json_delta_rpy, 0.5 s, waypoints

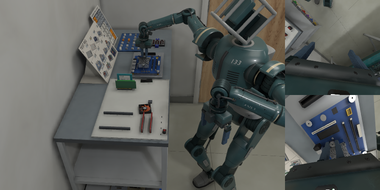R 195 -675 942, 0 0 -100, -67 74 0, 17. L 413 262 1115, 0 0 -100, 0 100 0, 110. Base. Camera 1015 811 1916, -37 -70 -62, -87 50 -4

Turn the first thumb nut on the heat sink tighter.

{"right": {"position": {"x": 0.3, "y": 0.4, "z": 9.5}, "rotation": {"roll": 0.0, "pitch": 0.0, "yaw": -0.2}, "grip": 0.30}, "left": {"position": {"x": 0.0, "y": 0.0, "z": 0.1}}, "base": {"forward": 0.2, "left": 0.1, "turn_left": 0.0}}
